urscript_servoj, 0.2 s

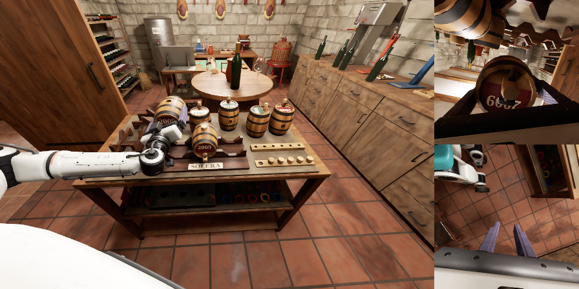R joints 118 86 -93 122 105 -110 -41, 321 -389 270, 0 0 -100, 98 -18 0, 38. L joints 53 67 -80 122 -28 -80 -56, 575 389 251, 92 39 1, -36 86 -36, 123. Torso joints 400. Base. Head 20 42. Camera 149 29 556, 70 25 -67, 34 -94 0
servoj([2.0535, 1.4949, -1.6248, 2.1233, 1.8342, -1.9133, -0.7186]) # right
rq_move(178) # right
servoj([0.9206, 1.1779, -1.3898, 2.1356, -0.4850, -1.3916, -0.9752]) # left
rq_move(10) # left
set_torso([0.400])
set_base([0.000, 0.000, 0.0000])
set_head([0.3489, 0.7340])

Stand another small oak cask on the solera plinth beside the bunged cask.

servoj([2.0537, 1.4975, -1.6246, 2.1248, 1.8339, -1.9135, -0.7197]) # right
servoj([0.8278, 1.1195, -1.4291, 2.0314, -0.6050, -1.3912, -0.8738]) # left
rq_move(30) # left
set_base([0.000, 0.000, -0.0001])
